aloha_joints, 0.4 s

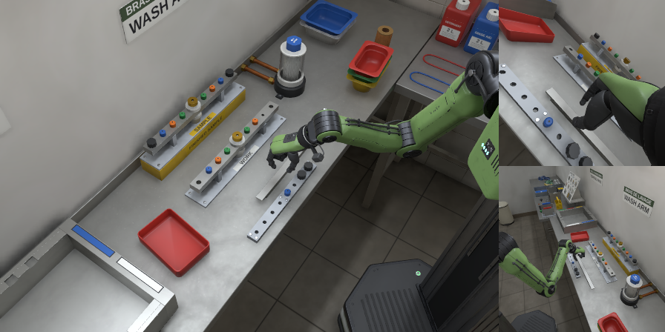R joints 8 17 112 -87 28, 508 -276 80, 0 0 -100, 90 -43 0, 17, tips 16 24 125, 15 70 126, 7 44 74, -10 40 66. Torso joints 776. Base. Camera 736 567 1183, -10 -61 -79, -99 14 1
[0.146, 0.290, 1.952, -1.518, 0.483, 0.18, 0.016, 0.024, 0.125, 0.015, 0.070, 0.126, 0.007, 0.044, 0.074, -0.010, 0.040, 0.066, 0.776, 0.000, 0.000, 0.000]

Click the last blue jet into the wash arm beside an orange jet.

[0.078, 0.183, 1.966, -1.422, 0.303, 0.18, 0.016, 0.024, 0.125, 0.015, 0.070, 0.125, 0.007, 0.044, 0.074, -0.010, 0.040, 0.065, 0.776, 0.000, 0.000, 0.000]
